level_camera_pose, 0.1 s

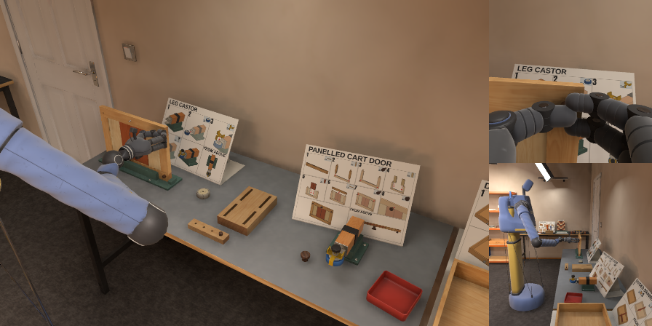R -360 847 1537, 54 4 84, 84 -1 -54, 0, tips 0 -5 153, 15 3 157, -15 3 157. Base. Camera 1101, -1 54 84, 100 2 0
R410712634554504584584499446000t500500500i500500500m500500500 B500500500

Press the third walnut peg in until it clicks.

Rt500506498i500494497m500494497
